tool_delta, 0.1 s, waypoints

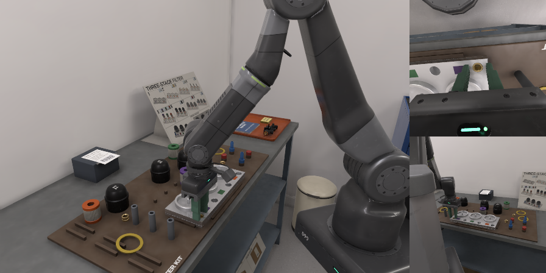R -13 497 658, 0 100 0, -49 0 -87, 31. Base. Camera 543, 0 38 92, 100 0 0

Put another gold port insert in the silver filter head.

R483509422500499500503 B501500500
